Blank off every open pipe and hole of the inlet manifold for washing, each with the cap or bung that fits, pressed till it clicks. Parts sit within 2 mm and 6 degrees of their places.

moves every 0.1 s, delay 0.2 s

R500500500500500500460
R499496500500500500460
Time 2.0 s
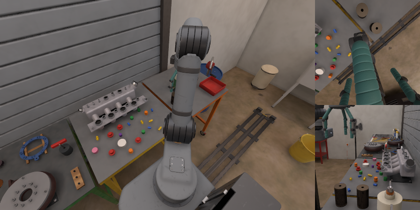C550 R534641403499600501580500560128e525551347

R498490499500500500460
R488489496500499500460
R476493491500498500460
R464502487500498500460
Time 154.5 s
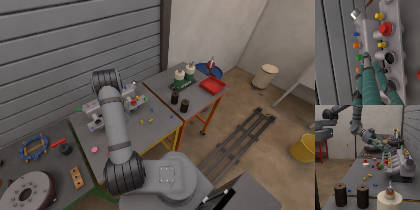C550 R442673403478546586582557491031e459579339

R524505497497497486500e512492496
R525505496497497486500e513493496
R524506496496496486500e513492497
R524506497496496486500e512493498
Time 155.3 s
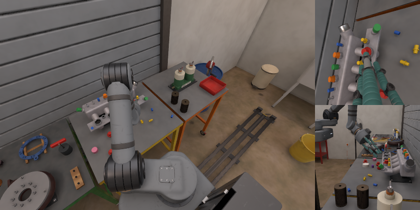C550 R464677400492561579599517497031e471573337

R500501500
hold
hold
hold
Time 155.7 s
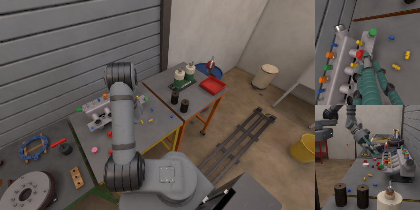C550 R466678399493563577599512499030e472573337

R510503499499498495500e506500501
R521507499497495491500e513499500
R526508498495494489500e516498499
R525506498495493488500e514496499
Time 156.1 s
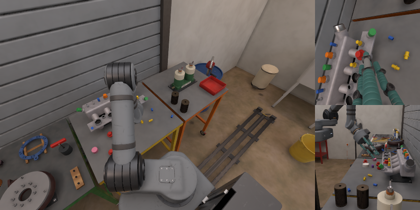C550 R469678399495565576600507501031e475572337

R524506498494492488500e515495501
R523507498493492489500
R524507498493492490500
R524507498493492490500
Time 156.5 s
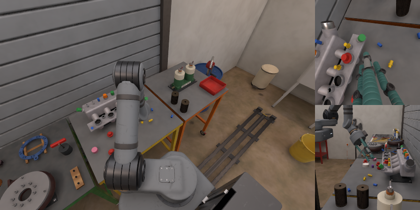C550 R480682398498571570599490512031e481571338

R523507499493491490500
R522508499492491491500
R523508499492491491500
R523507500492491492500
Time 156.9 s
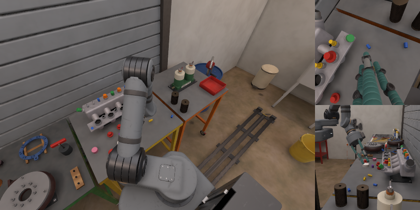C550 R490685397501579562594478527031e488569341

R523507500492491493500
R522508500492490493500
R522508500492490493500
R522508500491490493500
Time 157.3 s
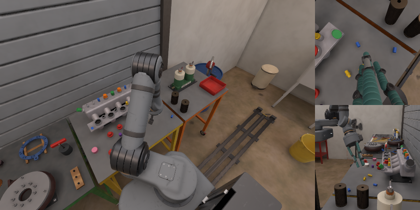C550 R500689397503586552586472543031e495568345

R521508501491490494500
R520509501491490495500
R520509502491489496500
R520509502490489496500
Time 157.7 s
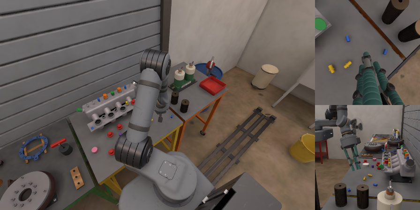C550 R509692397504591540575471560031e501569351

R520509502490490496500
R518510503491490497500
R516511503491490497500
R516511503491490498500
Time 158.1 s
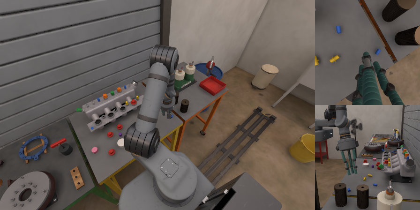C550 R518697398504596527562477575031e509570361

R512510503493492499500
R509509503495494499500
R505509502496495499500
R505509503496495500500
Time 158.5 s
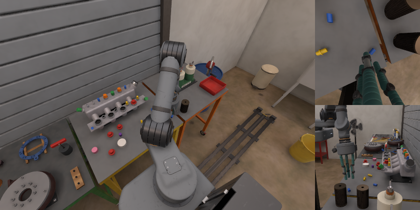C550 R523701399504599515551485585031e517572371

R505509503496496500500
R505511501497497500500
R501512501
R498509500
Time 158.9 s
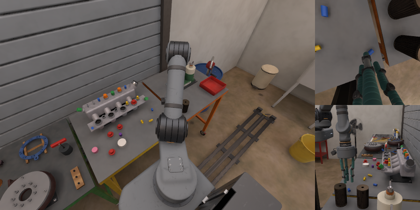C550 R526706400504600509545490589031e521576377

R499503501500500500500
hold
hold
R500504501
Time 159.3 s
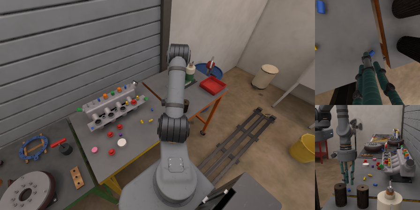C550 R526709400504600508544491589030e522578378

R500509501
R501511501
R501510501
R500509501
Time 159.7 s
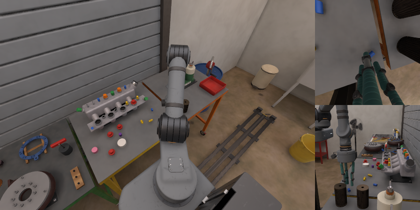C550 R526711400504600508544491589031e522581379

R500509501
R500507502
R500504501
hold
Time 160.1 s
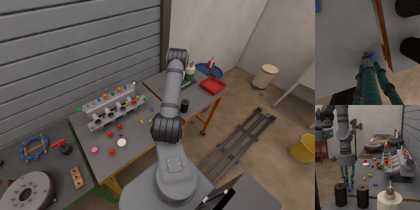C550 R527715401504600508545491589031e521585380

hold
R500500500
hold
R500500500500499500469
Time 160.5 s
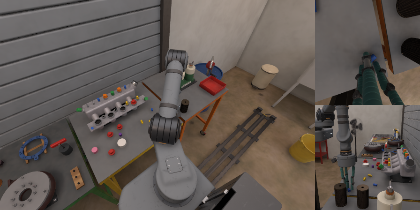C550 R527716401504600508544491589031e521585380

R500500500
R500500500500500500500
hold
hold
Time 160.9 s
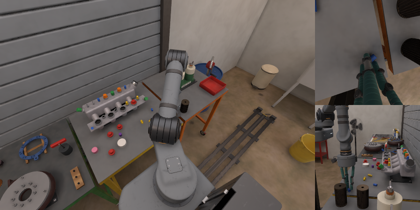C550 R527716401504600508544491589019e521585380

hold
R500499500
R500494500
R499487500500501501500
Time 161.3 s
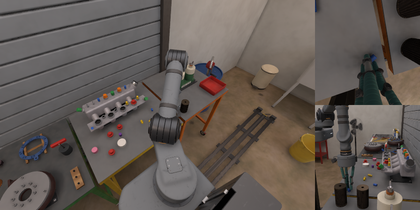C550 R527716401504600508544491589017e521585380

R496479501503503501500
R493474500506506502500
R486478499508508502500
R482485500508509503500
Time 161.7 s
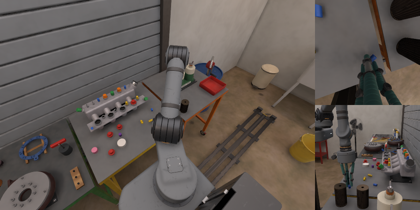C550 R525707401503599513548487587016e519577375

R483488501508510503500
R484489502509510503500
R476487502511512505500
R463483502515517508500
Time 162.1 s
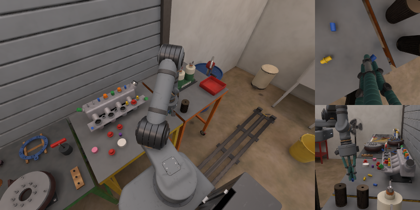C550 R518701402501597526561479576016e511574365

R462483502515517508500e468496468
R470487502511513507500e476498478
R475490501508510507500e483498487
R477492502508510508500e486499491
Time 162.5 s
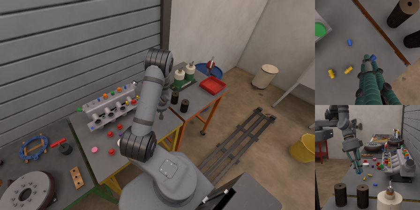C550 R504694403499589545579473555016e500572354

R476492502508510508500e485500491
R475490501507509508500e484499489
R475491501506508508500e485500492
R475491501507509509500e484501492
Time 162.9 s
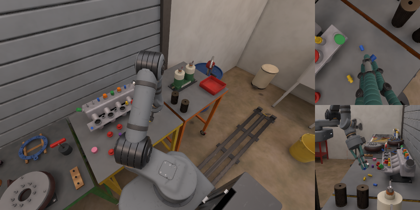C550 R493690404496583555589477540016e492571349

R468489502508511512500
R457486502510514517500
R450484502510515521500
R448483501509514523500
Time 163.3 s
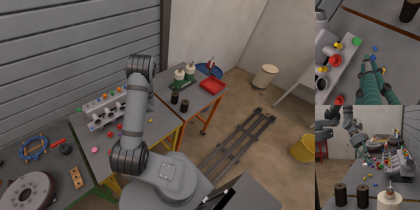C550 R478685405492574566597492521016e483572345

R449483502508512524500
R449483502507511525500
R449484502505509527500
R448484501504508528500
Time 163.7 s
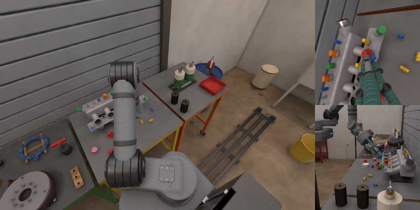C550 R456677406482561577597525503016e470575339

R455486501503505525500
R466490501502503519500
R473493501501501516500
R475493501500501515500
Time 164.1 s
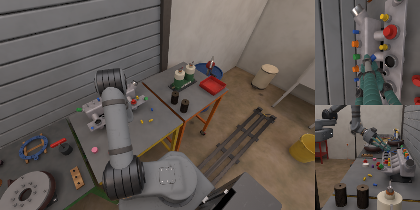C550 R436672406469548582581558497016e462578335

R474492500500500514500
R474493500500499514500
R474493500499499514500
R475493500499499515500
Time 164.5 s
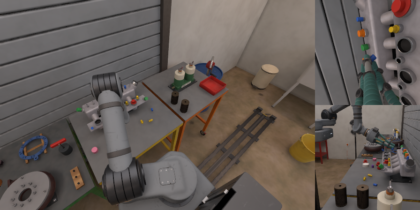C550 R425668407460539583567574497016e458582334

R475493500499499515500
R475494500499498514500
R475494500499497514500
R476494500498497514500
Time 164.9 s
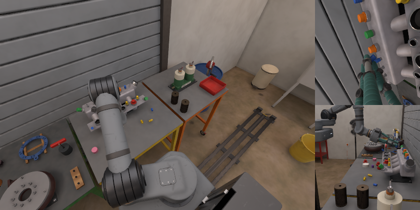C550 R414665407450531581549587497016e455585334

R470495500498496517500
R462496500497493522500
R464501500496492522500
R474509500496493518500
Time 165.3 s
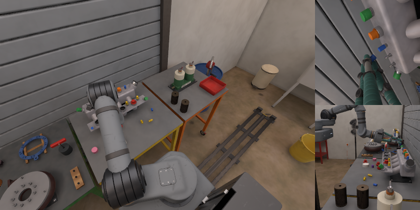C550 R400663407438518577524597496016e451593336

R486514500498495512500
R495515499
R500511500
R501505500
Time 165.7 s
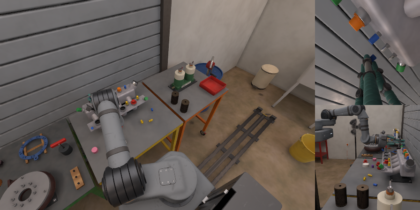C550 R392668407430508571505600494016e450606340

hold
hold
hold
R500501500
R500503500
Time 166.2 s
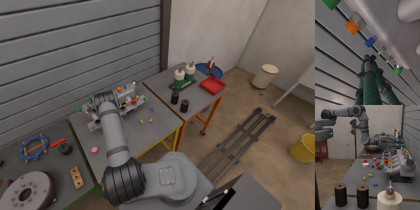C550 R392669407430508571506600494016e450607340

R500505499
R500506499
R500506500
R500505500
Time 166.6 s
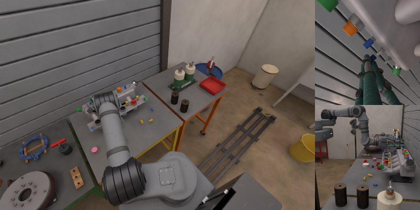C550 R392671407430508571506600494016e450608340

R500505500
R500506500
R500507500
R500506500
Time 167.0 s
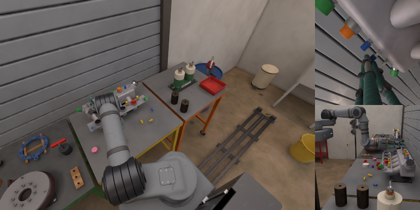C550 R392674407430508571506600494016e449611341

R500505500
R500505500
R500506500
R500508500499500500500
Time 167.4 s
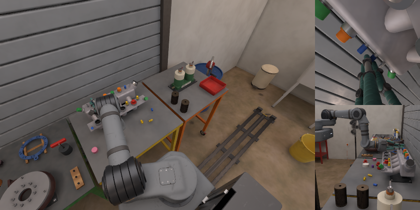C550 R392676407430508571506600495016e449613341

R500510501
R500512501
R500515501
R500517501
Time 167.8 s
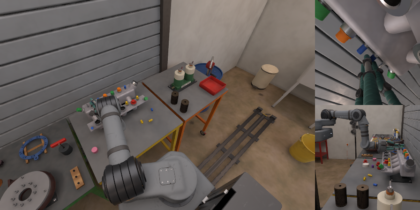C550 R392676408430505571504600496016e449615342

R500519501
R500521501
R500523501
R497503503499500500500
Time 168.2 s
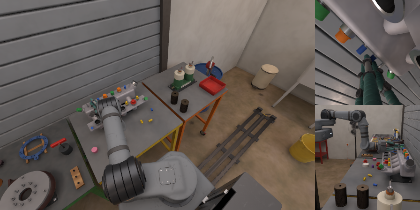C550 R391676408429503571503600499016e448617343

R497503503499500499500
hold
hold
hold
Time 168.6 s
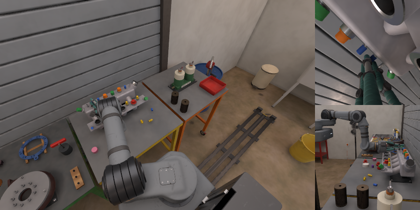C550 R392676407429503571503600499016e449617342

hold
R499502501500500500500
hold
hold
hold
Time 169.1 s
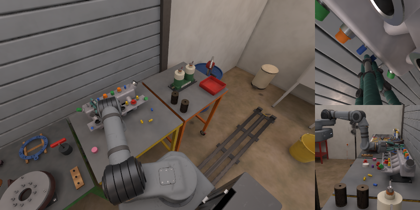C550 R392676407429502571502600499016e450617341

hold
R499501501500500500500
hold
hold
hold
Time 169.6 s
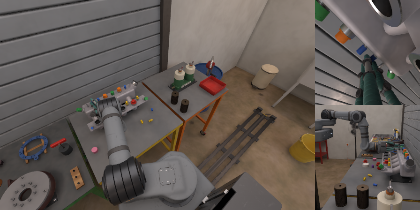C550 R392676407429502571502600499016e450617341

R498502502499500499511
R497503502
hold
R498505502
hold
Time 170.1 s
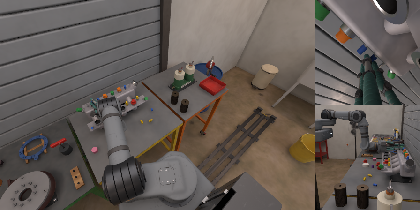C550 R392676407429503571503600498024e449617342

hold
hold
hold
hold
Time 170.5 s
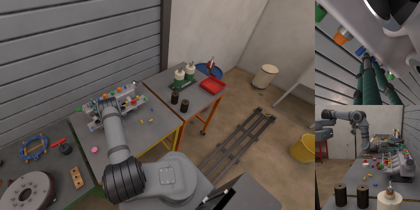C550 R392677407429503571503600498027e449617342

hold
R500494500
R501488499499500499500
R504482495496501498500
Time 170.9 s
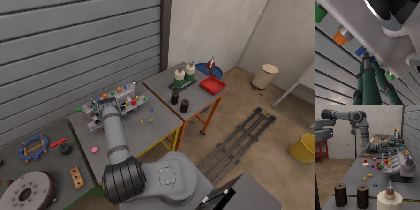C550 R392677407429504571503600498027e450616341

R508479489493502496500
R517487479487503494500
R525498470481504492500
R530507464478505490500
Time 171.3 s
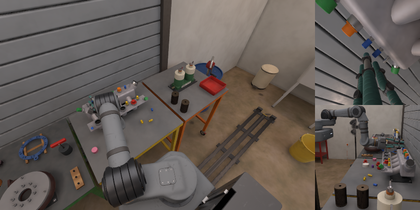C550 R395669404431512572507599489027e451600338

R531513462478506490500
R531517462479507490500
R530518463479508489500
R531519463480509489500
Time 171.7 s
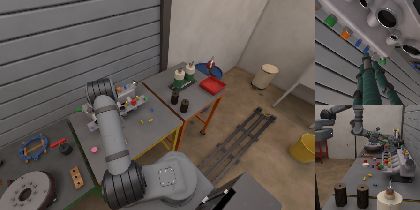C550 R408673388441544568517589458027e454580330

R531520463480509489500e503476476
R531521463480509489500e505481472
R532520462481510488500e502485475
R532521463481511488500e499489483
